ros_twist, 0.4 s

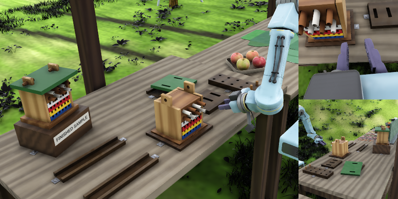R 328 387 126, 89 0 -45, 7 -99 14, 30. Base. Camera -295 1334 771, 64 -60 -47, -71 -70 -8

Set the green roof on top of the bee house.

twist: {linear: {x: 0.162, y: -0.131, z: -0.035}, angular: {x: -0.62, y: 0.12, z: 0.25}}
gripper: {position: 0.030}
cmd_vel: {linear: {x: 0.000, y: 0.000}, angular: {z: 0.000}}
